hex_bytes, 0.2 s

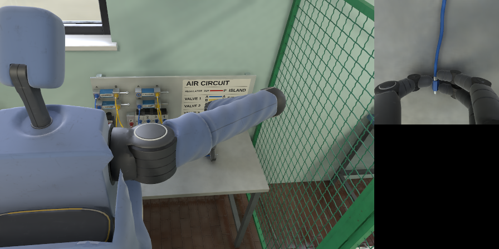R 214 1286 1131, 13 99 1, -12 1 99, 9, tips 0 -20 159, 15 9 159, -15 15 160. Base. Camera 1289, 3 68 74, 100 -5 0

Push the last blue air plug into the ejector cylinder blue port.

800800800800800800F758008417E980080A7F38007E67F4800800800
